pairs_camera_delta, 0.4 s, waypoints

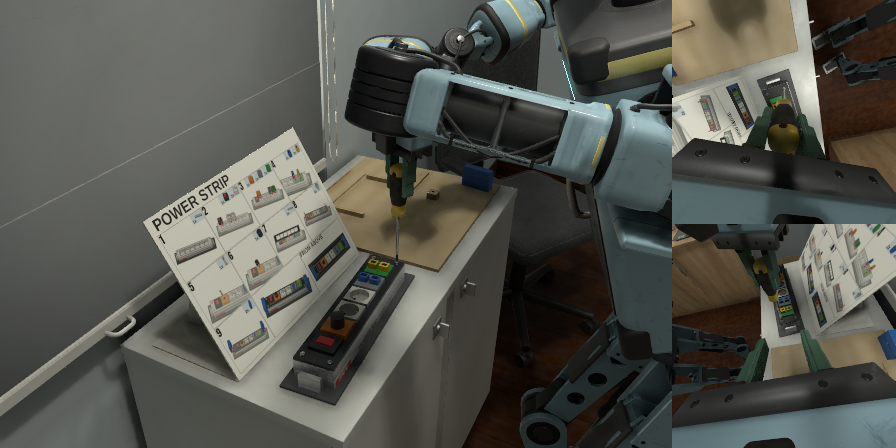R 173 -175 1275, -35 89 -28, -89 -22 41, 46. L 115 -69 1157, 2 86 52, 55 42 -72, 33. Base. Camera 753, -2 -86 -51

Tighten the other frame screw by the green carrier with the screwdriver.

R: position x=+0 y=+0 z=+0 | L: position x=+0 y=-1 z=+1 rotation rx=-1.2 ry=-42.4 rz=-25.2 grip=-33 | base forward=+0 left=+0 turn_left=+0.0
